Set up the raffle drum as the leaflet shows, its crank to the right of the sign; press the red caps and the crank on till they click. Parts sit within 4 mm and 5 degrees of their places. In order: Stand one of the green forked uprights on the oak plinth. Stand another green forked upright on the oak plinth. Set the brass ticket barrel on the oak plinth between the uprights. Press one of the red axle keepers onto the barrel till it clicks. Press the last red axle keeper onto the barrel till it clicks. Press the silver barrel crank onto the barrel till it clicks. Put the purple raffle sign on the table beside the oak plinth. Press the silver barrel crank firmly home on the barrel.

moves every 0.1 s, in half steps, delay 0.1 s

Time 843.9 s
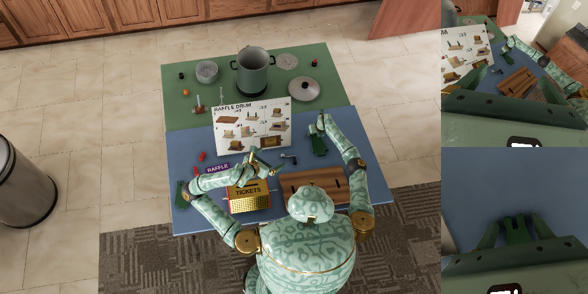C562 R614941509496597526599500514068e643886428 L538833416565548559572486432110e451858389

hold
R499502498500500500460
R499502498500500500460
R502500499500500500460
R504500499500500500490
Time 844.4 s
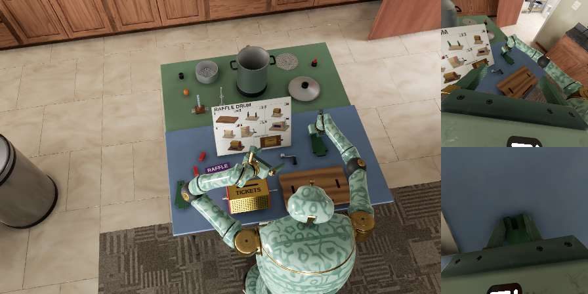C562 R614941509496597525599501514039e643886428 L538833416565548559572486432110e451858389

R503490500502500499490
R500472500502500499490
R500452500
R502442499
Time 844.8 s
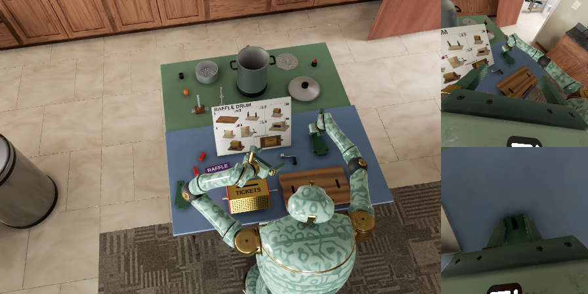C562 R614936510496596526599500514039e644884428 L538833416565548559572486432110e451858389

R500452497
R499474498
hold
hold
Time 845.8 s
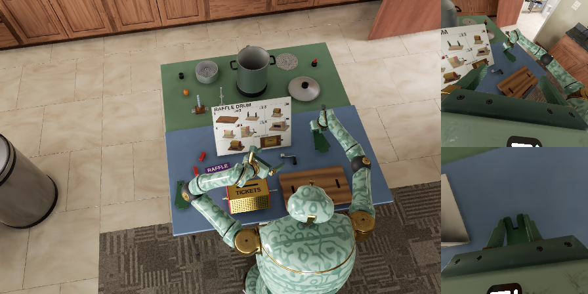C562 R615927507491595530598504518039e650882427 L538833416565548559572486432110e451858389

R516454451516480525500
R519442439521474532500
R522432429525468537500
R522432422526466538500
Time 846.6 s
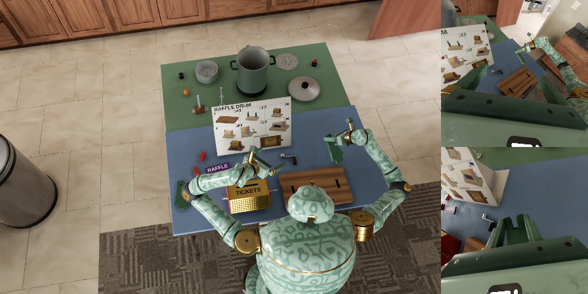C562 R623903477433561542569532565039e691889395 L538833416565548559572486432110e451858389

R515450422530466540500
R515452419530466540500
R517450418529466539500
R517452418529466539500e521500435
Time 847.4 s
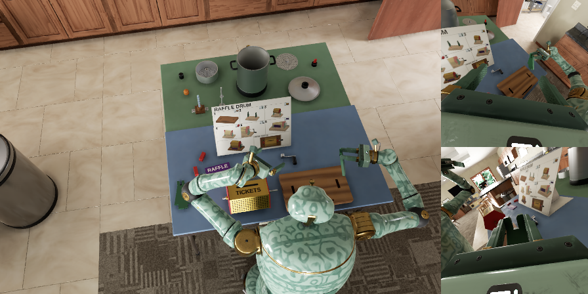C562 R629886443401500513512520597039e700897367 L538833416565548559572486432110e451858389

R508484427525470537500
R506492434522472533500
R506498444520476527500
R505518459514484519500
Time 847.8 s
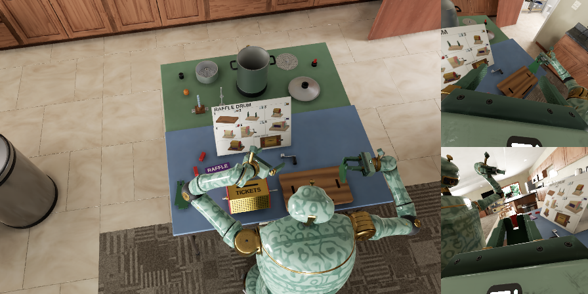C562 R630884431402480495493507600039e695908363 L538833416565548559572486432110e451858389

R504538475508490511500
R502544489
R500538497501498502500
R502522499
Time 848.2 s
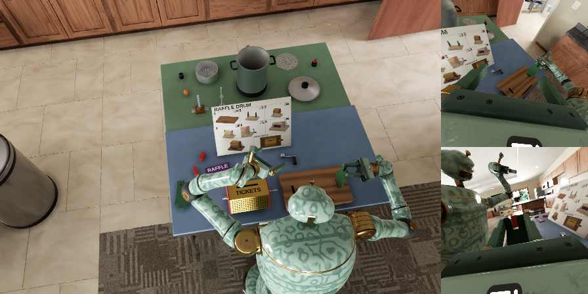C562 R630892428404475489489502599039e692913362 L538833416565548559572486432110e451858389

hold
hold
hold
R504502499501496502500
R507504500501494502500
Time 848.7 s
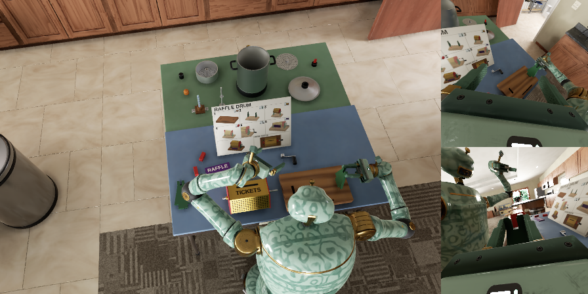C562 R631894428404475488487502599039e692913362 L538833416565548559572486432110e451858389

R506506498501496502500
R502506499
R499508498
R500508500
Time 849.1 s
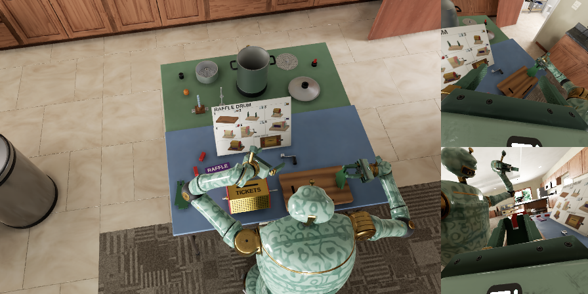C562 R631895428404474486486501599039e692914363 L538833416565548559572486432110e451858389

R500510500
R499510498
R499510498
hold
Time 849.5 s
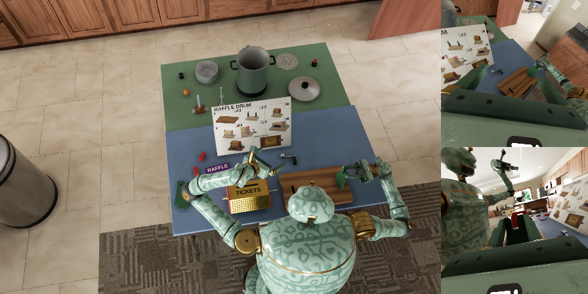C562 R631897428404474487486501599039e691914363 L538833416565548559572486432110e451858389

hold
hold
R499510498
R499520498
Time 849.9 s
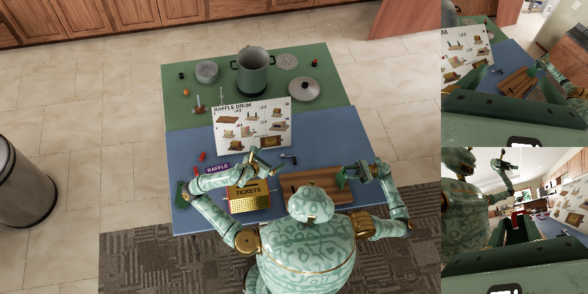C562 R631899428404474487486501599039e691914363 L538833416565548559572486432110e451858389

R500522500
R500520500
R499512498
hold
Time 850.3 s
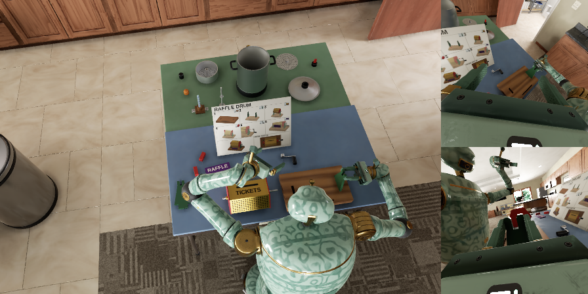C562 R631902428404474487486501599039e691916363 L538833416565548559572486432110e451858389

hold
R499502498500500500524
hold
hold
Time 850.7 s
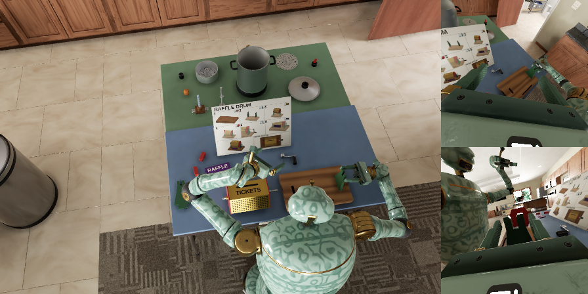C562 R631903428404474487486501599063e690916363 L538833416565548559572486432110e451858389

hold
R513500500
R538508504
R553504511498498497500
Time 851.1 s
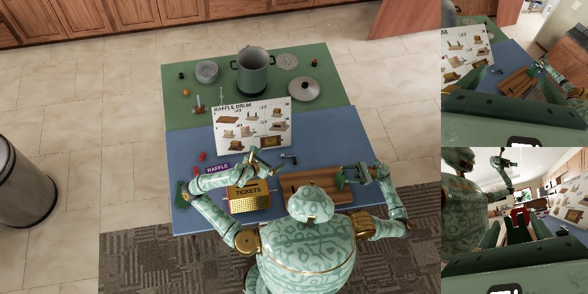C562 R636904428404474487486502599063e691915363 L538833416565548559572486432110e451858389

R556486518492492496500
R526466528483484490500
R474456539470474483500
R440452544459468478500
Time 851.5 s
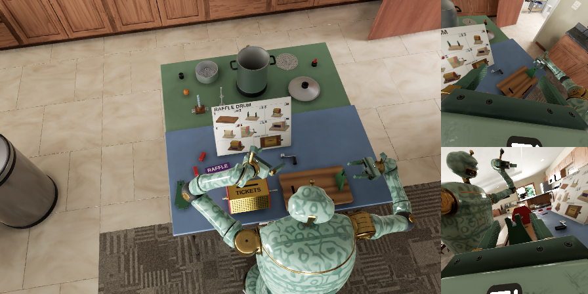C562 R639898434405479479475515596063e692909374 L538833416565548559572487432110e451858389

R432454543457468475500
R437460539456472470500
R446468535458474466500
R456480528460476462500
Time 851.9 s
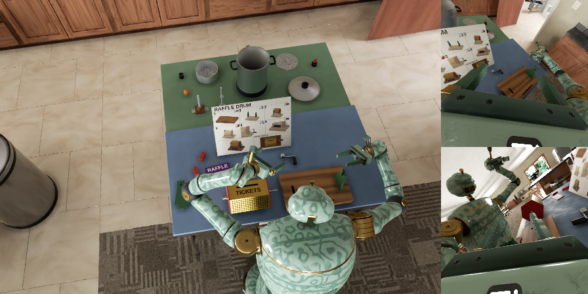C562 R627890442408489463463550578063e686905392 L538833416565548559572487432110e451858389

R467492522460480460500
R475498516464482457500
R480502513465482456500
R484504512464484455500
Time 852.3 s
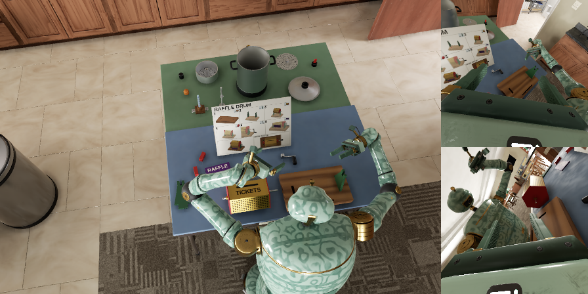C562 R620889447415507448475582552063e680898404 L538833416565548559572486432110e451858389

R488504511464486455500
R496502511466488453500
R503502510467492452500
R514504509470498450500
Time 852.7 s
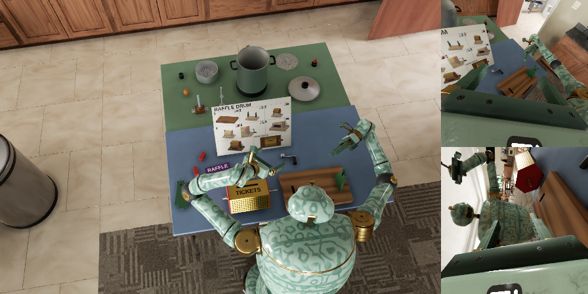C562 R619890449423519440500595530063e675890412 L538833416565548559572486432110e451858389

R524506509474504447500e501442514
R534504509475508446500e507430510
R540504508475510446500e506426508
R540506508479510451500e500432507
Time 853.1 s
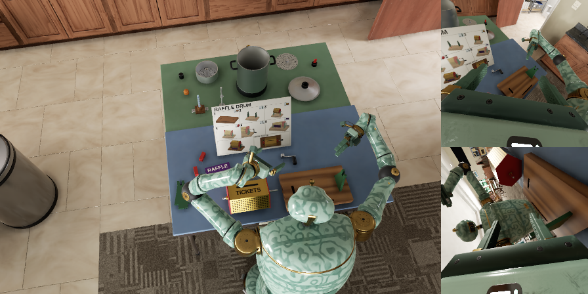C562 R626892451431536437538592510063e676876414 L538833416565548559572486432110e451858389

R535504507482508456500e493438508
R532504503485506459500e489440508
R531506502484506462500e483438507
R537508500484510462500e484438505
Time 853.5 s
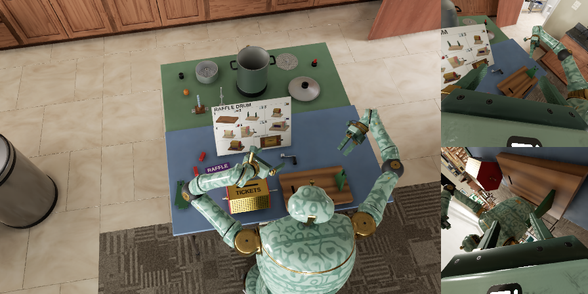C562 R634893453441548436566575495063e673863416 L538833416565548559572486432110e451858389

R545510497484514457500e485444503
R555514494483518453500e495460494
R564518490483522450500
R571522485483524450500
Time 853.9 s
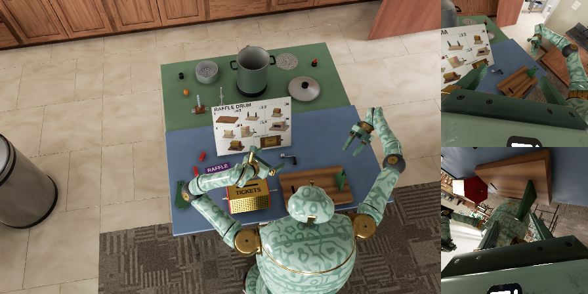C562 R644896452448558437583551478063e673854415 L538833416565548559572486432110e451858389

R573524481486526453500
R569524479489524458500
R561520482490522463500
R553518484491520467500
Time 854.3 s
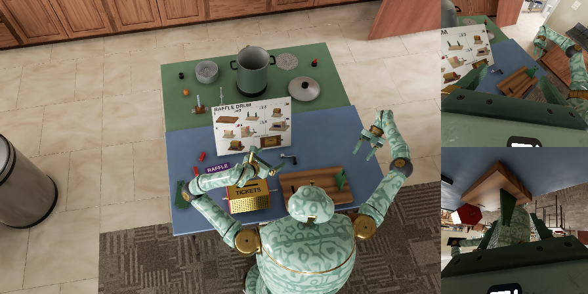C562 R660901448458568440589517457063e679854410 L538833416565548559572486432110e451858389

R545514487494518472500
R539512489495514476500
R530508490496510481500
R521506492496506488500
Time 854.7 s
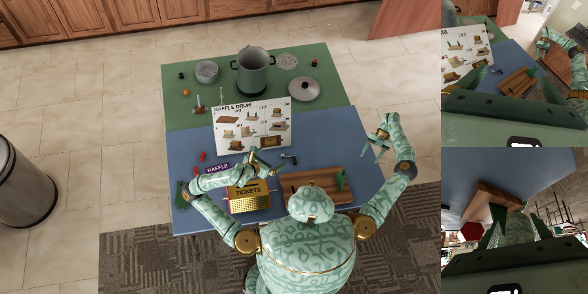C562 R667904446463572441585502448063e682854407 L538833416565548559572486432110e451858389

hold
hold
R499500498502500499500
hold
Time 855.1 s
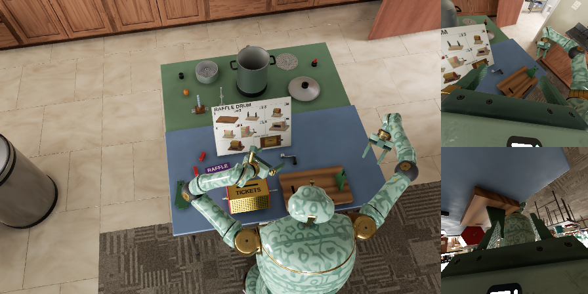C562 R668904446463572441585500447063e683854406 L538833416565548559572486432110e451858389

R500500500500500500500
R500498500
hold
hold
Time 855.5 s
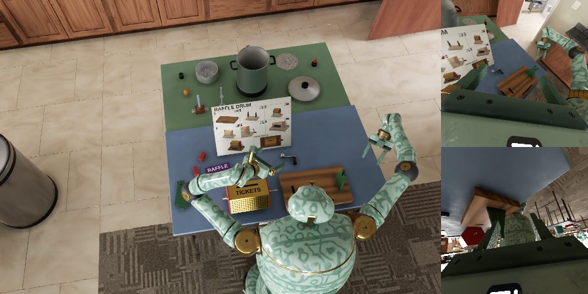C562 R668904446463572441585500447063e682854407 L538833416565548559572486432110e451858389

B500503502
B500511508
B500524517
B500536526
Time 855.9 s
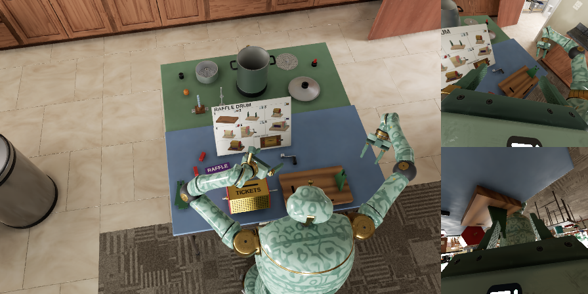C562 R657904448465572440587501450063e676854408 L529833414563548561574487434110e445858386

B500547533
B499555538
B499561542
B499564546
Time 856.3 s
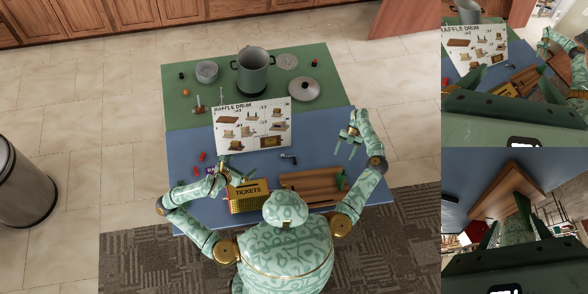C562 R623904452471572437591500459063e643854415 L499833406557548567580487442110e416858368

B499566547
B498564545
B499559541
B499551536
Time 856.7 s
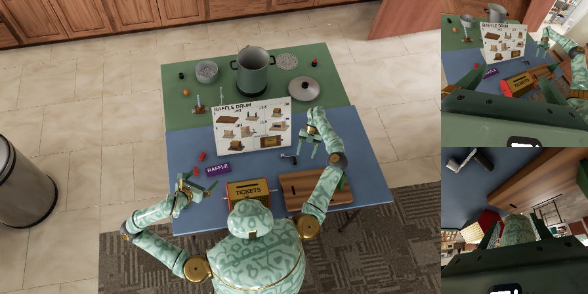C562 R577904453480572434596500472063e602854419 L460833390547548574587486453110e384858342

B500542530
B500531523
B500519514
hold
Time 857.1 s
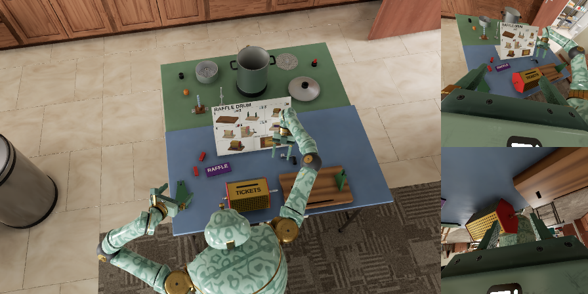C562 R553904451485572432598500479063e580854419 L440833380542548577590486459110e368858326

hold
hold
hold
hold
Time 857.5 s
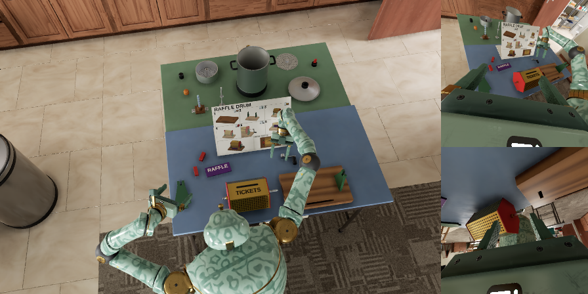C562 R554904451485572432598500479063e580854419 L441833380542548577590486459110e368858326

hold
hold
B500501501
B502505504
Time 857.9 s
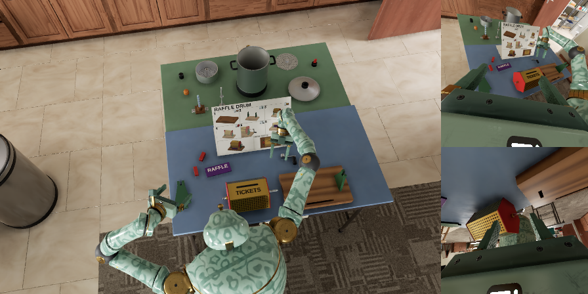C562 R554904451485572432598500479063e580854419 L441833380542548577590486459110e368858326

B505511508
B509518514
B511525519
B514532524
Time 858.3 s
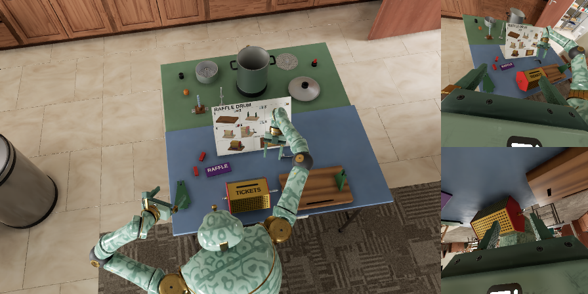C562 R540904452487572432598501482063e568854421 L430833378539548579592487463110e359858321

B516537528
B518541531
B519545534
B520548536
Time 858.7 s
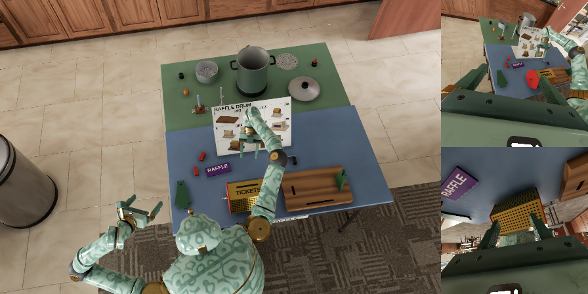C562 R507904453494572431600500491063e537854425 L404833369532548582595487471110e339858306

B521549537
B521549537
B520548536
B520547535
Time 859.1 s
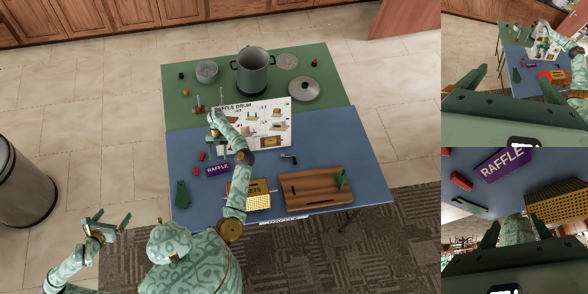C562 R462904449502572431600500504063e501854425 L371833353522548585598486483110e316858285

B519543533
B517539530
B514534526
B512529522
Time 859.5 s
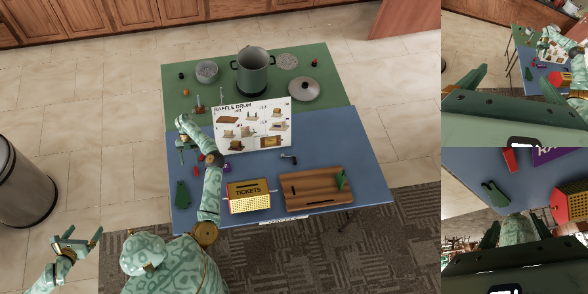C562 R435904444508572431599500511063e470854423 L351833341515548586599486491110e299858266

B510522517
B507515511
B504508506
hold
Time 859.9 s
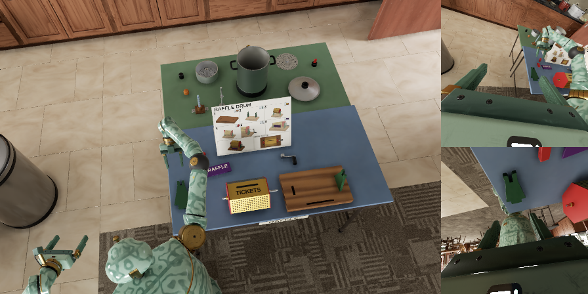C562 R421904441510572431599500515063e458854421 L341833335512548587599486494110e293858258

hold
hold
hold
R500502497500500500505
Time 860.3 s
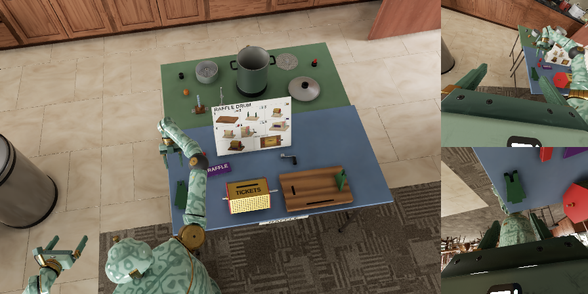C562 R422904441510572431599500515066e458854421 L342833335512548587599486494110e293858258

R503520498
R506540498
R508558497
R506568495
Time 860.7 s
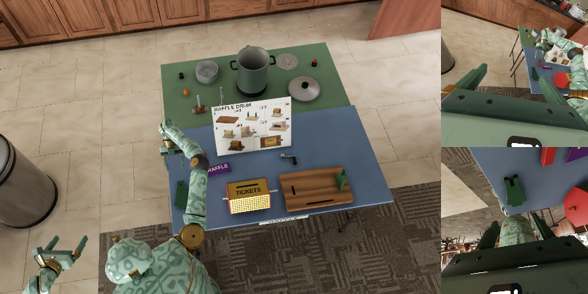C562 R423914441510572431599500515068e459859421 L342833335512548587599486494110e293858258

R506568495500502500500
R507564492
R506556488
R507548485
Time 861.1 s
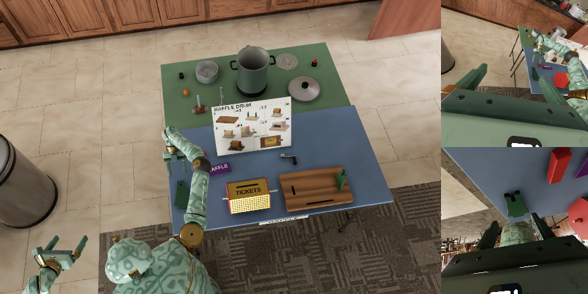C562 R424927439510572431599500514068e461866422 L342833335512548587599486494110e293858258

R504536485
R504526485
R500514490
hold
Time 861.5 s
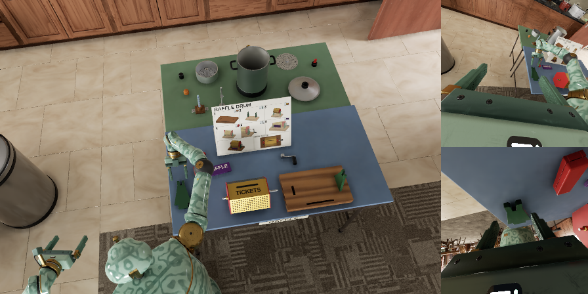C562 R424932436510572431599500514068e463869422 L342833335512548587599486494110e293858258

hold
hold
R506512495
R508526491502500499500
R508530487
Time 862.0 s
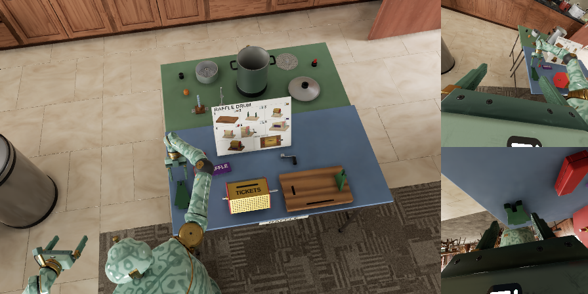C562 R425934436510572431599500514068e464871422 L342833335512548587599486494110e293858258

R505526486
R503522488
R501516492
R501508494
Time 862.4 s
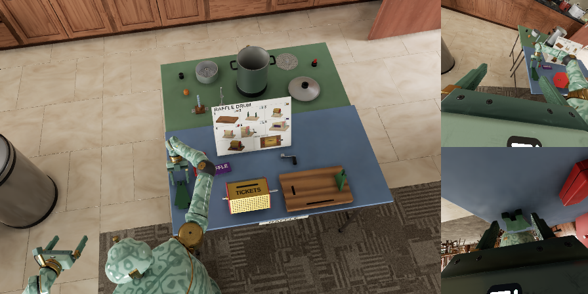C562 R426940433510572432599500514068e465873421 L342833335512548587599486494110e293858258

R500502497500500500460
R500500500500500500460
R500498500500500500460
R502498499500500500461
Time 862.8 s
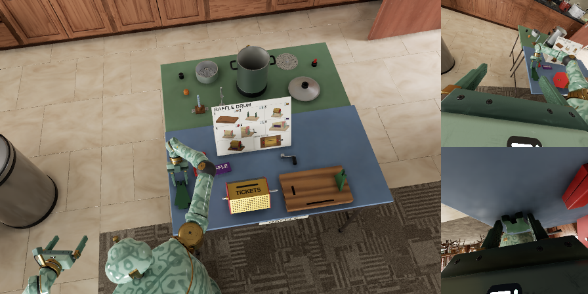C562 R426940433510572432599500514039e465873421 L342833335512548587599486494110e293858258

R502494499
R500476500501498502500
R498454501502496506500
R494442505503486515500
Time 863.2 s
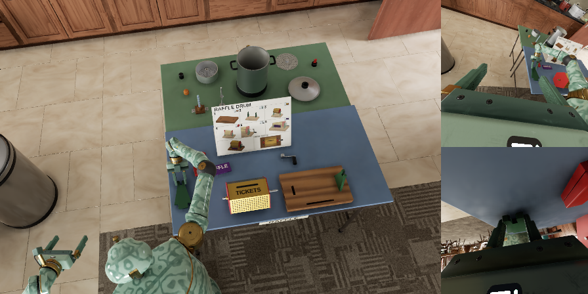C562 R425935433510573433599501515039e467871421 L342833335512548587599486494110e293858258

R487442510505476524500
R482446513508468531500
R481448514510464537500
R481448514511462539500
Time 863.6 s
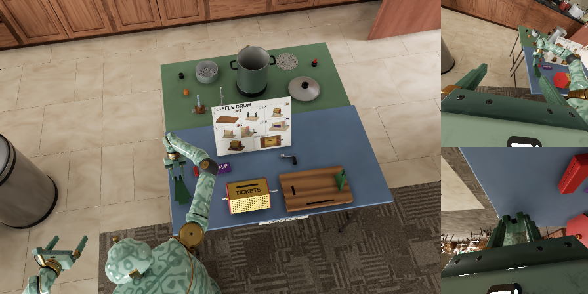C562 R422924436507579439591521537039e469866420 L342833335512548587599486494110e293858258

R479446515510462540500
R477446517511462542500
R479446515512462540500
R478446514511462539500
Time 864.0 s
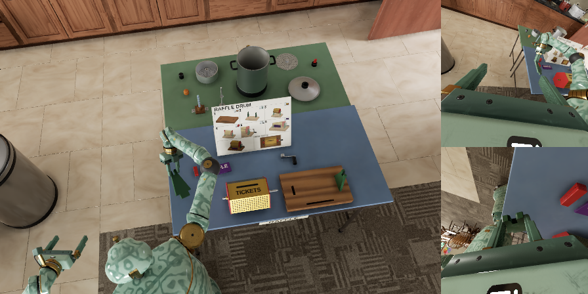C562 R418914439499584446570539560039e471862420 L342833335512548587599486494110e293858258

R478446514511462539500
R476446515511462542500
R478446514511462542500
R478444514511462539500
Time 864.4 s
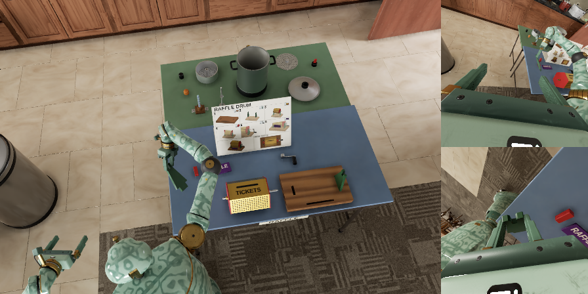C562 R412901443486587453532549581039e472858419 L342833335512548587599486494110e293858258

R478444514511462539500
R477444512512460540500
R477444512512460540500
R477444512511462539500
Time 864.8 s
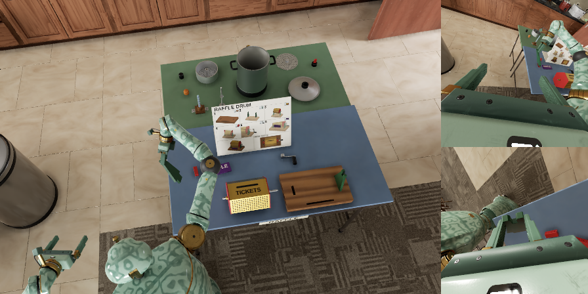C562 R408891445476586455498546589039e470855419 L342833335512548587599486494110e293858258

R477442512510462540500
R477442512512462540500
R478444511512462540500
R480446510511464539500
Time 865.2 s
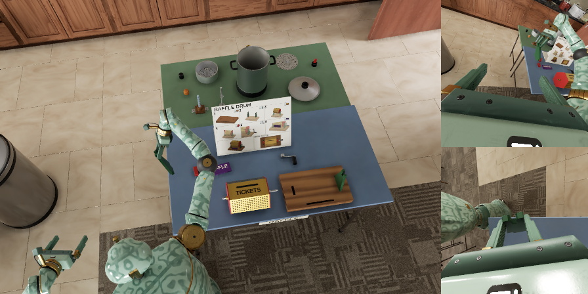C562 R403879448464581453461532586039e466852419 L342833335512548587599486494110e293858258

R482448509511466534500
R483454507510470530500
R485460506507474527500
R489468506507478522500
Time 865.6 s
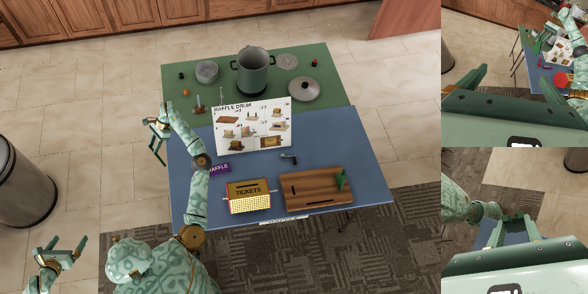C562 R399869450456574449436514576039e459848419 L342833335512548587599486494110e293858258

R491472504506482518500
R492478503505486516500
R494482502504488512500
R498490501502494506500
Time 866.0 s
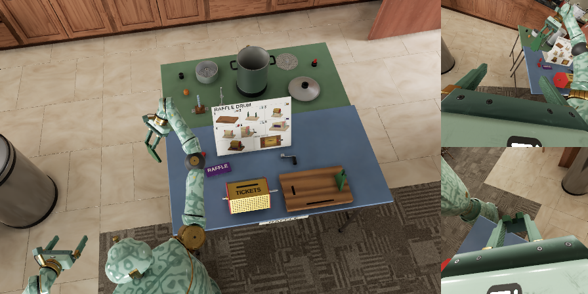C562 R397864451453570446426502567039e453846419 L342833335512548587599486494110e293858258

hold
hold
hold
R500498497
